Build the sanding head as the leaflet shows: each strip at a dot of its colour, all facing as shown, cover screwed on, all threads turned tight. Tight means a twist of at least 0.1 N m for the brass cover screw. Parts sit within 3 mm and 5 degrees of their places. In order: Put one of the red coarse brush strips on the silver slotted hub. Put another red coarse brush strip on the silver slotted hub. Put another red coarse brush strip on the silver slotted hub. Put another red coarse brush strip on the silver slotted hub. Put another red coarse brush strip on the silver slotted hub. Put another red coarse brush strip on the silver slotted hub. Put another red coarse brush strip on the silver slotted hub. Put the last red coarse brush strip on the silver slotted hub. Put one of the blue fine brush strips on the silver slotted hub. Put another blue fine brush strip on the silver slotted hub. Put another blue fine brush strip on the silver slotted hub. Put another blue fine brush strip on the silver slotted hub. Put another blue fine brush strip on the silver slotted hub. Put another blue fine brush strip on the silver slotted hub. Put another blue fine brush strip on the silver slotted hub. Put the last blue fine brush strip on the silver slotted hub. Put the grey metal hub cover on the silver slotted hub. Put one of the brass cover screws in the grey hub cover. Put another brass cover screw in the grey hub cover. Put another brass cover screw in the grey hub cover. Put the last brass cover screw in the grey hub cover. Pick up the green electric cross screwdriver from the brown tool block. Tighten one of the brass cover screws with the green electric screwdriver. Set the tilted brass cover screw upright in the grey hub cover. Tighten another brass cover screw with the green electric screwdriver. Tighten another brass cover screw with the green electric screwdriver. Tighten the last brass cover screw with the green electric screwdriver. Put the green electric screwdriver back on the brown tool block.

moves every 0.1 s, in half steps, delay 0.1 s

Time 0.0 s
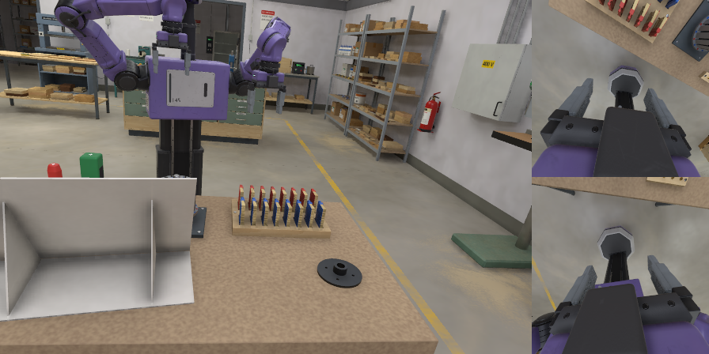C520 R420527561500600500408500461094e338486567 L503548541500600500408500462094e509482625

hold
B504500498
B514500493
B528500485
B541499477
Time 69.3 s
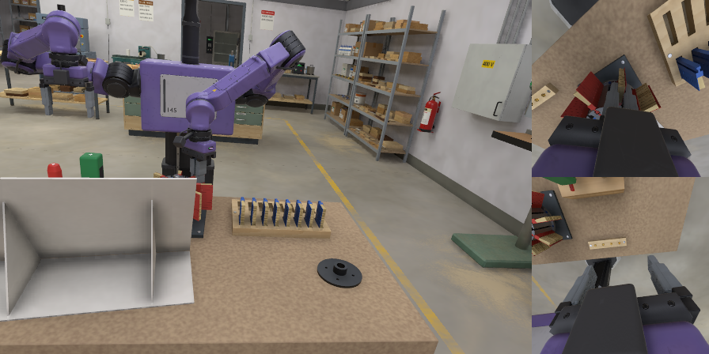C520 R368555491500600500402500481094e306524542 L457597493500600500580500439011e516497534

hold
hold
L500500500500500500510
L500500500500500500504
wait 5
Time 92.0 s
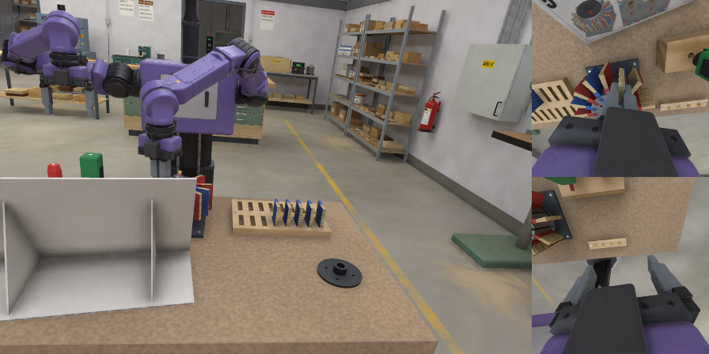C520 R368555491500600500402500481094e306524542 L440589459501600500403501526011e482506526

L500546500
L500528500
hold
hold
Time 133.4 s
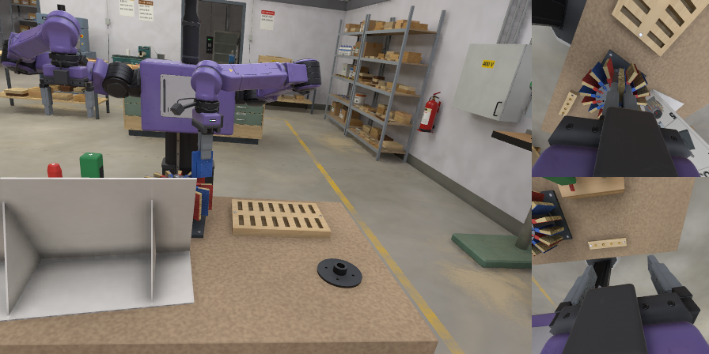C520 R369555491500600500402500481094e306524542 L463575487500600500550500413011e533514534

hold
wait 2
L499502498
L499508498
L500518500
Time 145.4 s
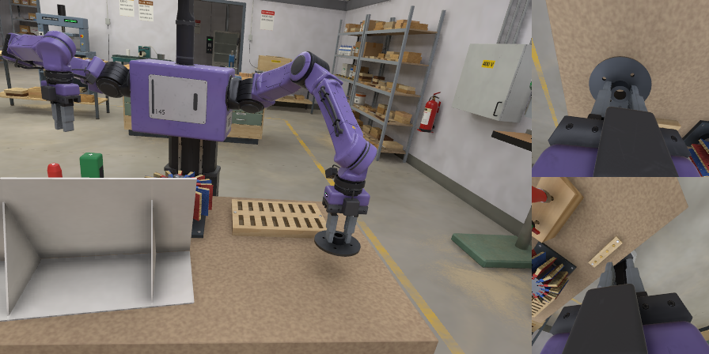C520 R362570498499600501412499547023e299520553 L551598434500600499400500492033e531506508

R526636508499522498500 L331410573503516501500
R511636504e497536470 L327448574503516501500
R503626503e497538475 L325476575503514501500
R501612502e498538477 L325490575503514501500
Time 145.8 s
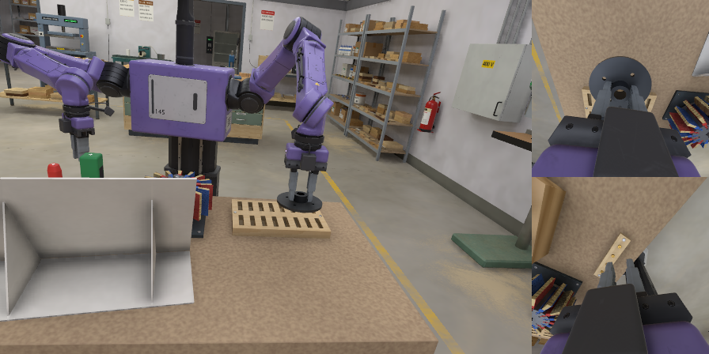C520 R369593500499600501423498563023e301521545 L525580445500600499400500500033e523486520

R500586500 L325496575503514501500
R500562500 L325498573501516502500
R500536500 L323500574501516502500
R500518500 L323500574501516502500e423472515
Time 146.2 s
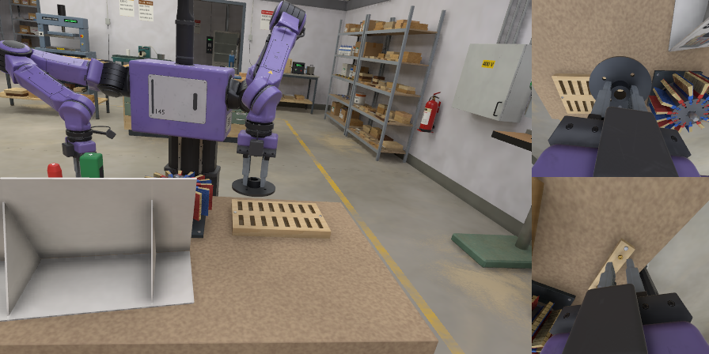C520 R369609500499600501423499563023e302526540 L496579457501600499400501508033e511477525

L325500575503516501500e423478513
L327500574503516501500e422484511
L340502569501514502500e423490509
L358506560501512502500e428496506
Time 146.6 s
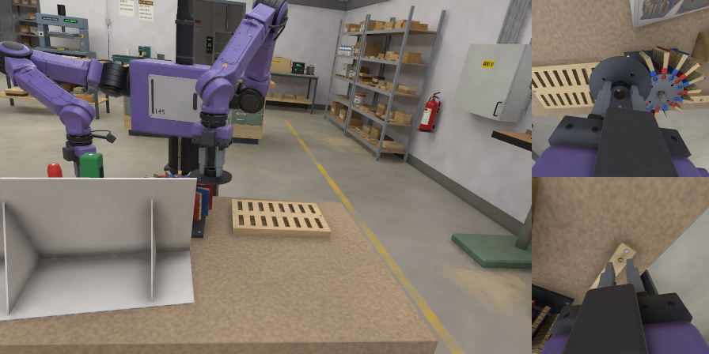C520 R369611500500600501423499563023e302526540 L467579469501600499401501517033e498473528

L392512547501510502500e443500500
L426520531e459506492
L459520516
L482514508
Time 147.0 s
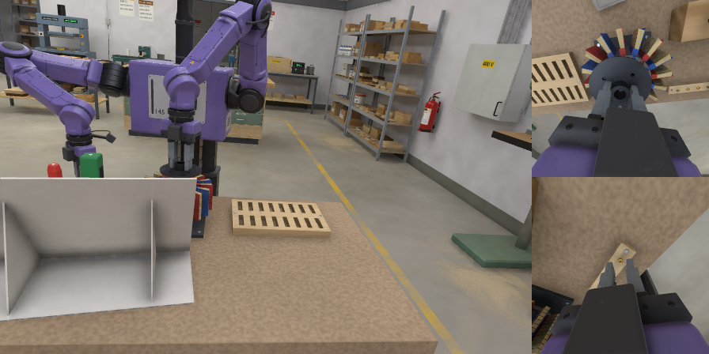C520 R369611500500600500422500563023e302526540 L447581477501600499403501523033e487472528

hold
hold
hold
hold
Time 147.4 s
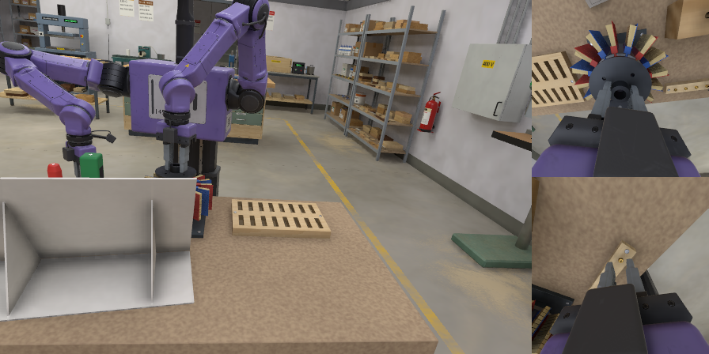C520 R369611500500600500422499563023e302526540 L445583478500600500403500523033e486473527

R500510500 L502502499
R500520500 L503504501
R498532501 L503508501
R498536501497500499500 L501510502
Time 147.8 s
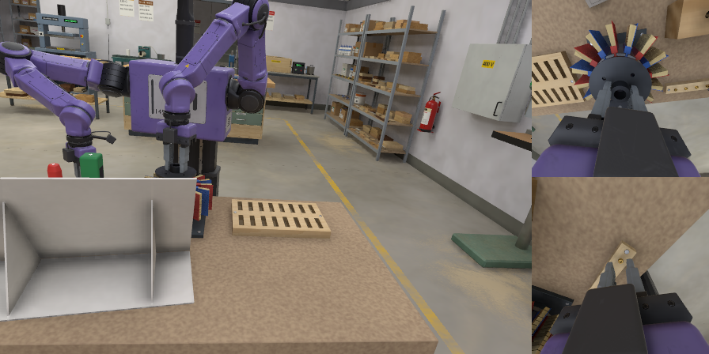C520 R369612500500600501423499563023e302527539 L445583478500600500403500523033e486473527

R498534501 L500516500
R499526503 L500520500
L500524500
L501524502
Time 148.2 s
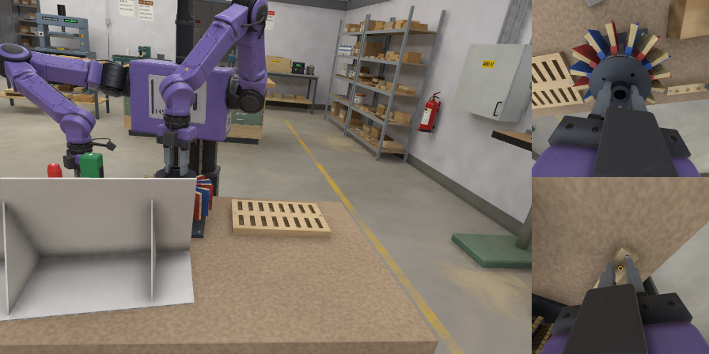C520 R369618500500600499423500563023e302528538 L445586478500600500403500523033e485474526

L501520502
L501514502
L500508500
hold
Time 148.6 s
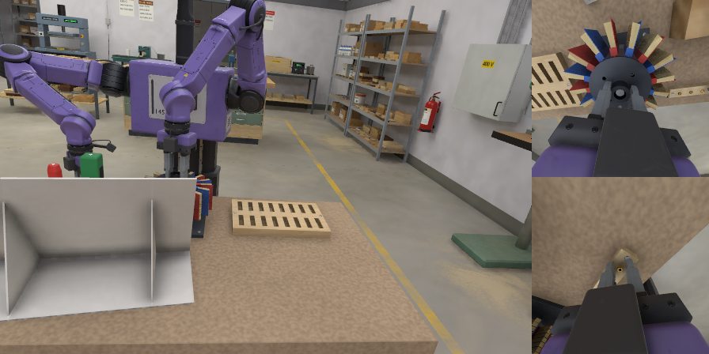C520 R369619500500600499423501563023e302528538 L445589478500600500403500523033e483475524

hold
hold
R502500499500500500477 L500500500500498500511
hold
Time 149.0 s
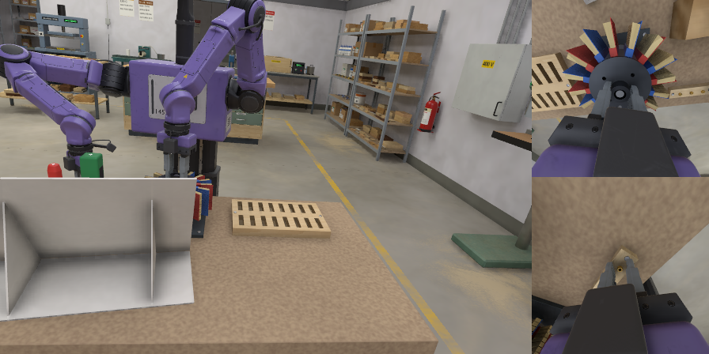C520 R369619500500600499423501563023e302528538 L445590478500600500403500523033e483475524

hold
hold
R500496500 L501496502
R500478500 L501478502
R500450500 L500450500
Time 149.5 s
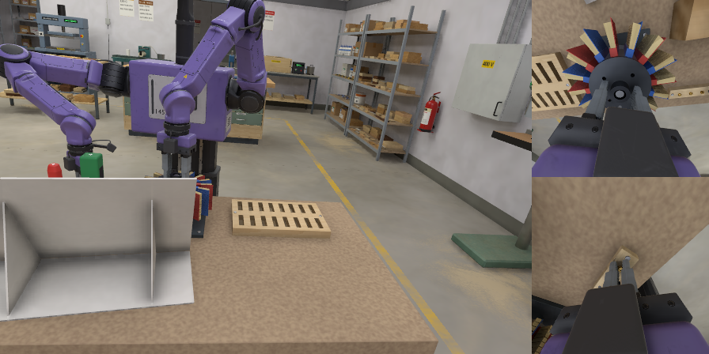C520 R369619500500600499423501563010e302528538 L445590478500600500403500522044e483475524

R500404500e490480535 L500406500
R501364502e489472544 L504368500
R504346500e494460540 L519352498
R514350498e506450517 L541358494500502500519e589482550
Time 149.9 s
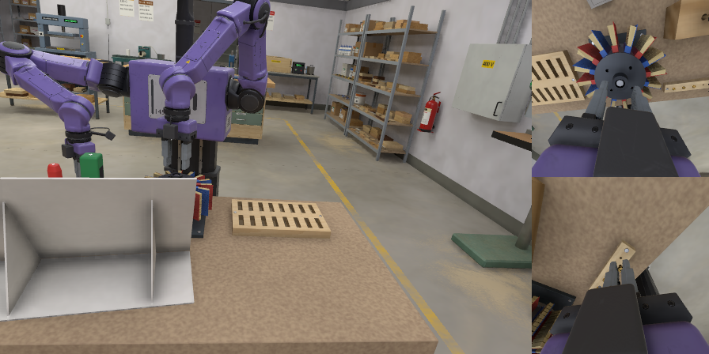C520 R369606500501600499423501563010e301526543 L445577478500600500403500522044e487471530

R542380485e528432474 L582388487e627504523
R574412469e553418432 L620422478e664528502
R613450449e586410390 L654460472e682556494
R645474436e614418369 L675484469e688584493
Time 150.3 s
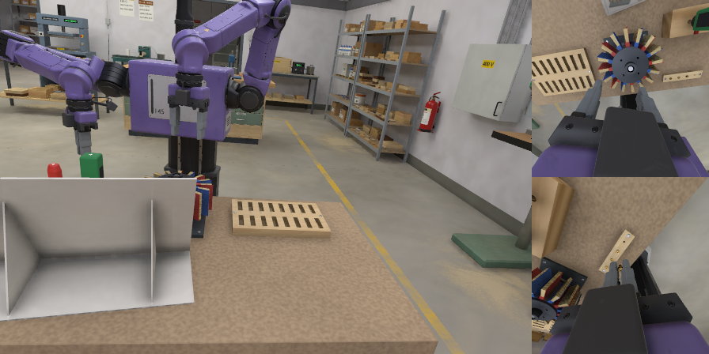C520 R373584498500600499423501563010e304516542 L455556477499600499403500523063e506470537

R664492432e637438363 L681498468e682608498
R671498431e649458373 L682502470e667628505
R673500432e655478387 L680504471e647640510
R671500431e656492405 L678504472e623646514
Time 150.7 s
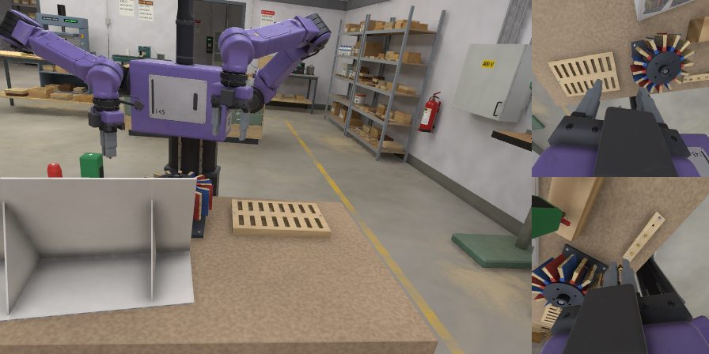C520 R398581487498600500423499563010e325503520 L484554471499600499403499524063e537486537

R667500433e656506422 L666504473e594636514
R656502438e648516439 L646504478e565618512
R630502447e625520456 L609504483e540586506
R598504460499500498500e597522471 L574502488e523556503
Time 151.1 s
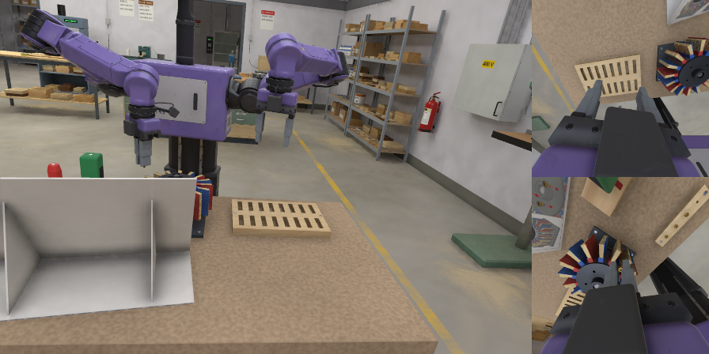C520 R426581476499600500423499563010e351503506 L512554467498600499403499523063e555509539

R561514474 L540500495e511530499
R531528486 L517500499
R511536495
R504534498
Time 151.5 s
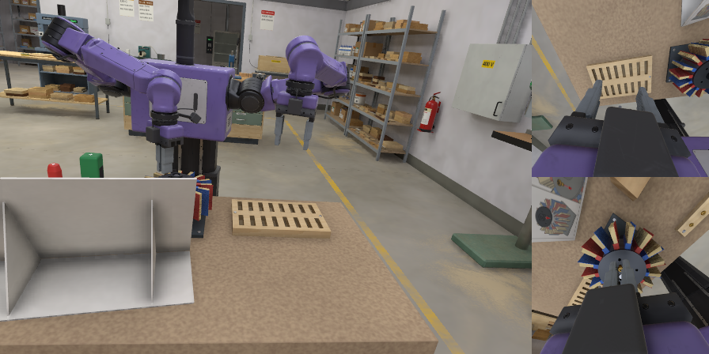C520 R439583471499600500423499563010e364506502 L522554466499600500403499523063e558517540

R500522500
hold
hold
hold
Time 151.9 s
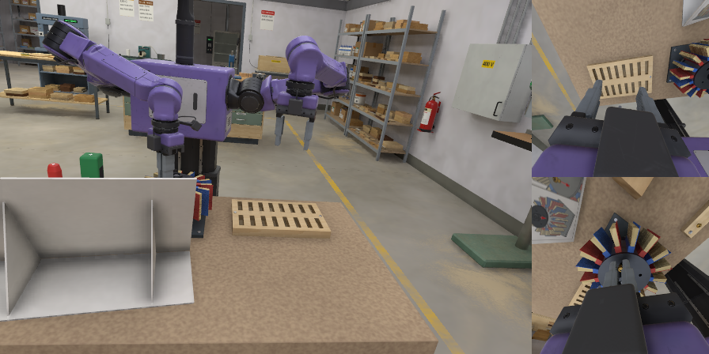C520 R440587471500600500423500563010e365508501 L522554466500600500403500523063e558517540

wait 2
R498500501
R499502503
hold
R499504503
R499506503
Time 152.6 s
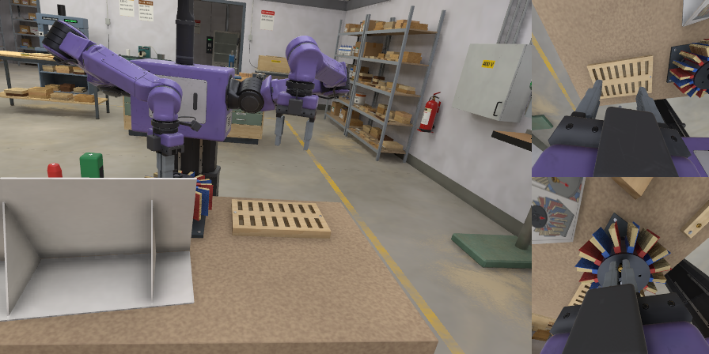C520 R439588471500600500423500563010e365508501 L522554466500600500403500523063e558517540

R498510501
R500510500
R500508500
hold
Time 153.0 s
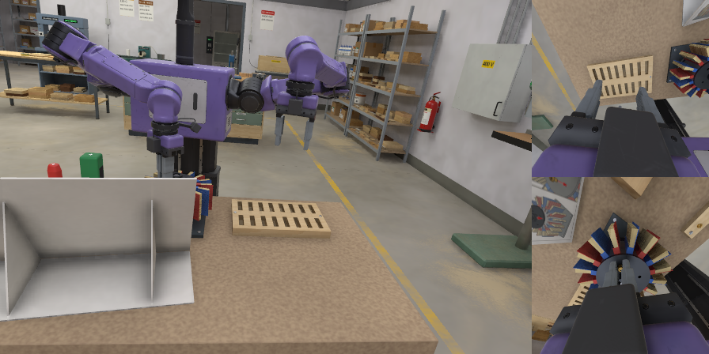C520 R439589471500600500423500563010e365508501 L522554466500600500403500523063e558517540

R500502500
hold
hold
R500500500502498499510
R500500500502498499508
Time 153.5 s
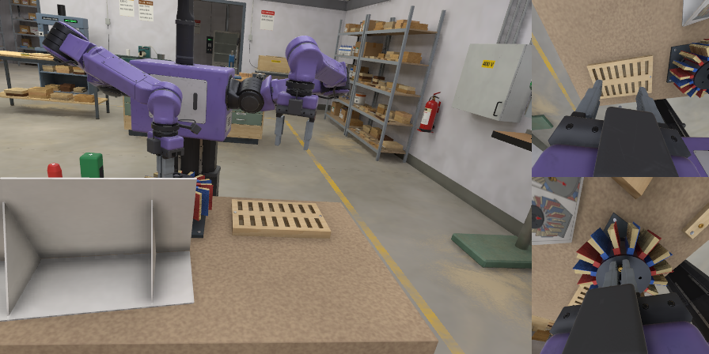C520 R439590471500600500423500563010e365509501 L522554466500600500403500523063e558517540

hold
hold
R498490501
R498470501e494490505
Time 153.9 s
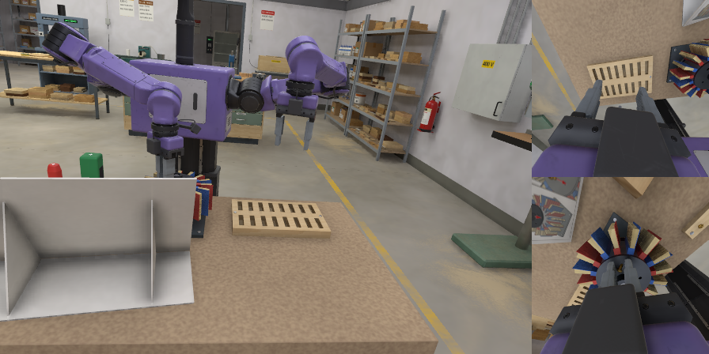C520 R439590471500600501422500563018e365509501 L522554466500600500403500523063e558517540

R498460501e493484508
R498462501e493486508
R488474508500490500500e483490506
R466488518500474500500e459496507
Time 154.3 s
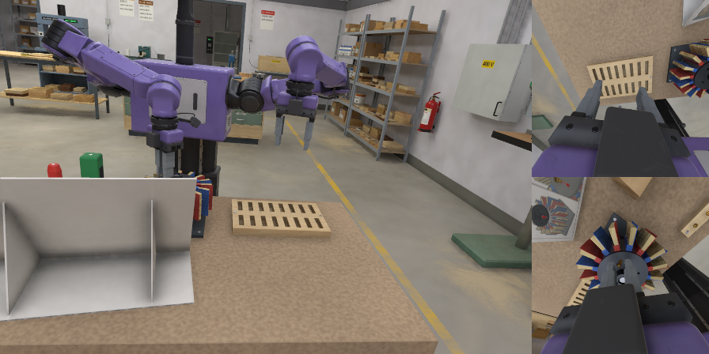C520 R439585471500600501422500563018e364507502 L522554466500600500403500523063e558517540

R430496534500448500505e419504511
R391500554500420500500e376514521
R359498571500396500500e343526536
R340500582500382500500e326540557
